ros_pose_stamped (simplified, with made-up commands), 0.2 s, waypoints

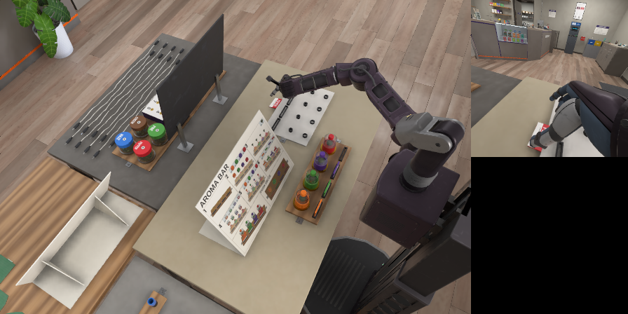R 669 -315 116, 53 2 -85, 10 -99 4, 49, tips 13 -2 105, 13 81 106, 5 37 62, -8 33 56, -18 33 50. Base. Camera 91 569 1201, 39 -39 -83, -78 -62 -8
pose: {position: {x: 0.6692, y: -0.3153, z: 0.1165}, orientation: {x: 0.960, y: 0.053, z: 0.276, w: 0.004}}
gripper: {position: 0.0486}
thumb: {thumb_x: 0.0127, thumb_y: -0.0022, thumb_z: 0.1046}
index: {index_x: 0.0129, index_y: 0.0812, index_z: 0.1056}
middle: {middle_x: 0.0053, middle_y: 0.0368, middle_z: 0.0623}
ring: {ring_x: -0.0081, ring_y: 0.0335, ring_z: 0.0557}
little: {little_x: -0.0180, little_y: 0.0328, little_z: 0.0499}
base: {forward: 0.0000, left: 0.0000, turn_left: 0.000}

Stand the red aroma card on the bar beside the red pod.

pose: {position: {x: 0.6684, y: -0.3199, z: 0.0775}, orientation: {x: 0.960, y: 0.049, z: 0.275, w: 0.004}}
gripper: {position: 0.0485}
thumb: {thumb_x: 0.0126, thumb_y: -0.0021, thumb_z: 0.1046}
index: {index_x: 0.0130, index_y: 0.0814, index_z: 0.1056}
middle: {middle_x: 0.0053, middle_y: 0.0368, middle_z: 0.0624}
ring: {ring_x: -0.0082, ring_y: 0.0340, ring_z: 0.0556}
little: {little_x: -0.0179, little_y: 0.0329, little_z: 0.0495}
base: {forward: 0.0002, left: 0.0002, turn_left: 0.000}
